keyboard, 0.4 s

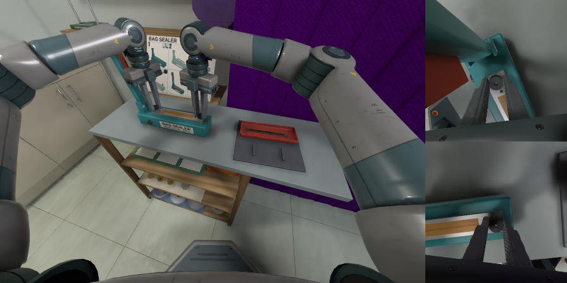R -49 355 481, -1 100 0, 84 1 -54, 26. L -256 354 543, 0 100 0, 54 1 84, 26. Base. Camera 447, 0 74 68, 100 0 0

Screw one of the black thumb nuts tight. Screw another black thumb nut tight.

R> a1 e12 z15 L> e12 z10
